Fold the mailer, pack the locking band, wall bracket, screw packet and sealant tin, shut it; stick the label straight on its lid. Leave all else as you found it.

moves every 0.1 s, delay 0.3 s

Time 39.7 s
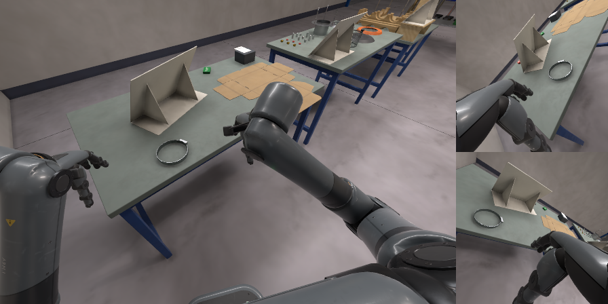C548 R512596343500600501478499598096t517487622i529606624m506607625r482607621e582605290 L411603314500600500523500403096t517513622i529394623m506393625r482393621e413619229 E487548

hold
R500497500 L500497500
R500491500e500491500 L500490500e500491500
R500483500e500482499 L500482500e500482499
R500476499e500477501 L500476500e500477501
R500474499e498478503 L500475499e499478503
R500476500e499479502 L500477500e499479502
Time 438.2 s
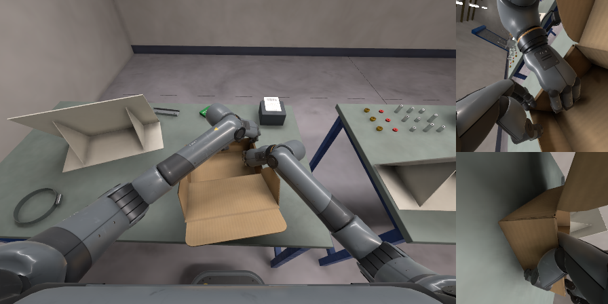C552 R528659365504576564402514489010t517533622i525561622m506558624r486560621e585615260 L516639376495593537401500485050t517486623i526421625m506420625r484420621e439603291 E500552

R501503503 L467464497497490496500i498516506
R501503506501501500500 L463466497497488496500i498521508
R502503509501503500500m500499499 L461468497496488496500
R503503513501505499500i500501500 L461470496496488496500
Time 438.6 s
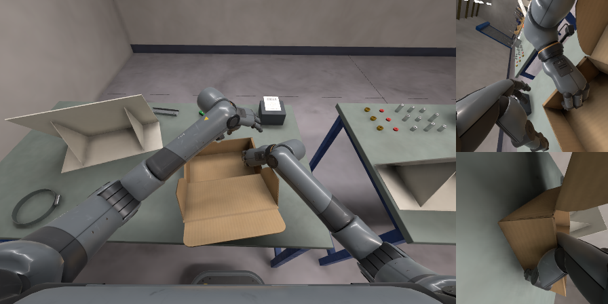C552 R527659365504577564401514489010t517535622i525563623m506559624r486560621e584615259 L508623374495593536403504476090t516504623i529391621m506403625r483403621e432602289 E500552

R503503516501506499500 L459473496496487495500
R503503518500506500500t500503499 L457476496496486495500i500501500
R503503519500507500500m500497499 L456478495496486495500
R503503519501507499500 L455479495496485495500
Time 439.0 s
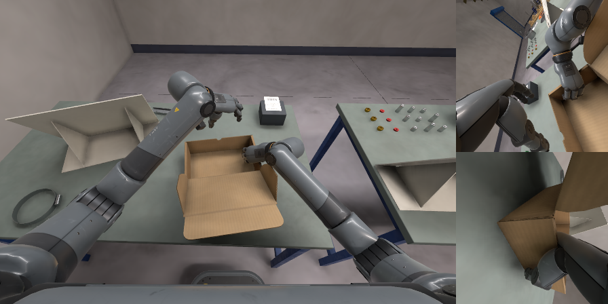C552 R528659370508577564401513496009t517536622i525563623m506560624r486560621e582615262 L491609372496595530410509458085t516504623i528402625m506403625r483402621e422602285 E500552

R503503517501506499500i500500501 L454480495496485495500e486503488
R502503514500505499500 L454482495496485495500
R502503511500504500500 L453484495495485495500
R502503508501503499500i500501500 L453484496495486495500
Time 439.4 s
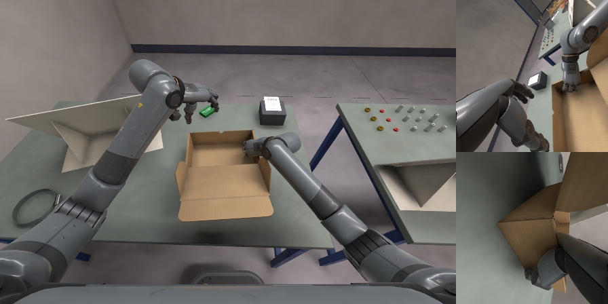C552 R529659378513577563401513504009t517536621i525563623m506560624r486560621e578614267 L471599369498597524422514439085t516504623i528403625m506403625r483402621e415603280 E500552

R501503505500503499500 L453482495496485495500
Rt501502500 L454482495496485495500
R501503501 L455481495496486495500
L456480495496486495500
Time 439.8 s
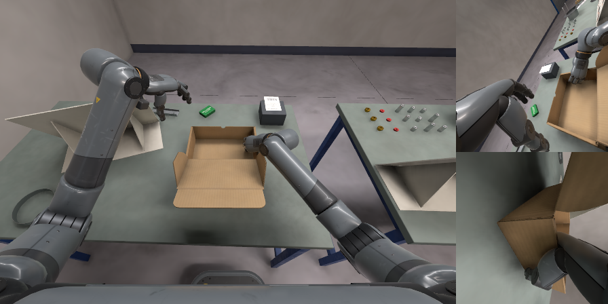C552 R529659381516577562401513509009t517536621i525562623m506560624r486560621e576614269 L451591366501598518439515422085t516504623i528403625m506403625r483402621e409603275 E500552

L466484496497489496500
L484493499
hold
hold
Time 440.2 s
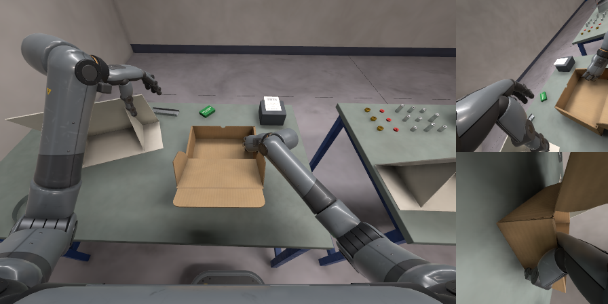C552 R530659381516577562401513509009t517536622i525562623m506560624r486560621e576614269 L433583364506599514457515411085t516504623i528403625m506403625r483402621e405601274 E500552

hold
hold
hold
L500500500
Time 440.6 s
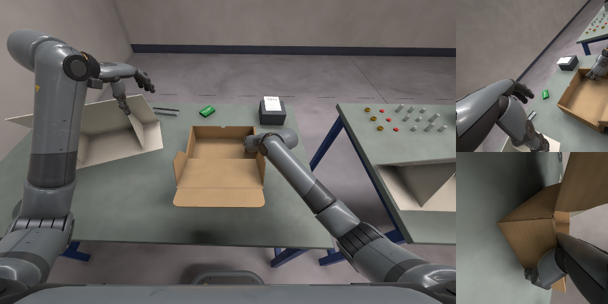C552 R529659381516577562401513509009t517536622i525562623m506560624r486560621e576614269 L432583364506599514458515411085t516504623i528403625m506403625r483402621e404601274 E500552

hold
L500500500
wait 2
Rm500498499
Rt500501500i500501500m500499500
Rt500499500m500501500r500501500
Rt500498500i500502500m500501500r500502500
Rt500498500i500503500m500502500r500503500
Rt500498500i500503500m500503500r500503500
Rt500493500i501508501m500508500r499507500
Rt500490501i501511502m500508500r499508500
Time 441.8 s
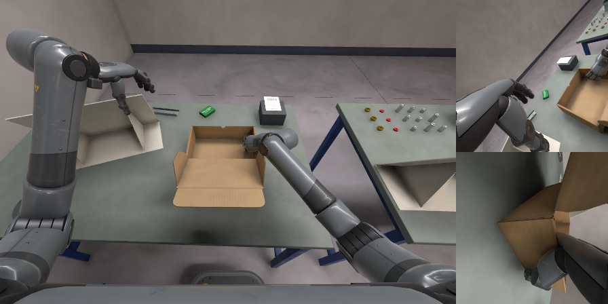C552 R530659381517577562401514510013t517533622i525564623m506561624r486562621e576614269 L432582363506599514458515411085t516504623i528403625m506403625r483402621e404601274 E500552

Rt500489501i501513502
Rt500491501i501513502
Rt500494501i501514502m500501500
Rt500496501i501514502
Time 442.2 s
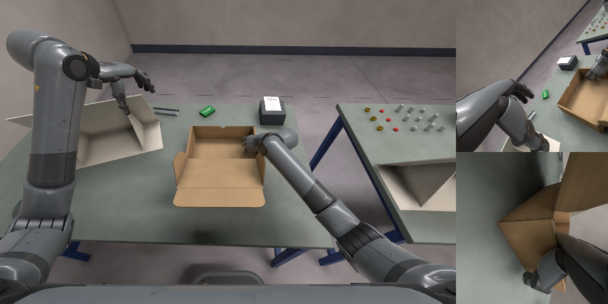C552 R530659381517577562401514510029t517524623i525568623m506570624r485570621e576614269 L432582363506599514458515411085t516504623i528403625m506403625r483402621e404601274 E500552

R500504500t500499500i501507502
R500499500t500507499i500502501r500496500
R500491500t501516498i500496500m500497500
R500478500t502523495i499490498m500495499
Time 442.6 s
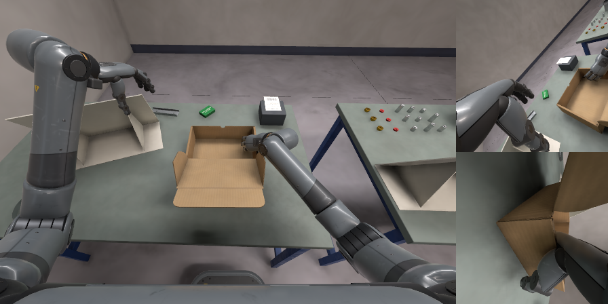C552 R530658381517576562401514510037t517518624i526572624m506570624r485571621e576614269 L432582364506599514458515411085t516504623i528403625m506403625r483402621e404601274 E500552

R500466500t502521494i499488497m500494498r500503500
R500458500t499491502i500503501m500503501e504496505
R498453499t498483504e502495508
R490451497496505504500t498481504i501507502
